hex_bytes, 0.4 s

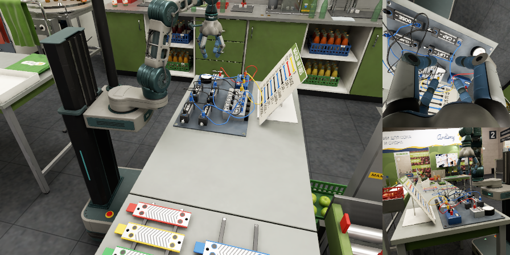R 92 480 1303, 1 100 0, 61 -1 79, 64, tips 0 -42 157, 41 0 157, 0 41 157, -41 0 158. Base. Camera 1584, 0 59 81, 100 1 0

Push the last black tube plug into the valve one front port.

99C7D6743772864A977A880079580186B80080180087580178D800801800800800
